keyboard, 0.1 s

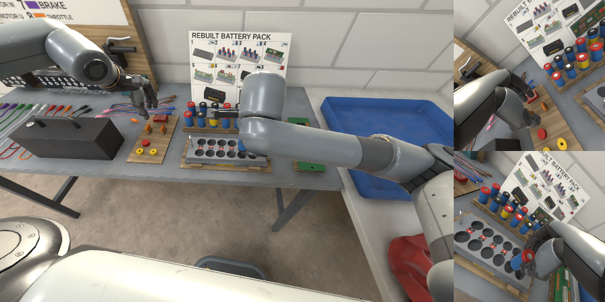R 51 359 349, 1 100 0, 6 0 100, 24, tips 17 26 123, 25 67 125, 6 67 125, -13 42 56. L -248 334 434, 0 100 0, -7 0 -100, 38, tips 17 -19 124, 26 -73 125, 6 -74 124, -13 -41 67. Base. Head 9 52. Camera 496, 0 78 62, 100 0 0

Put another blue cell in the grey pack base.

R> f10 x15
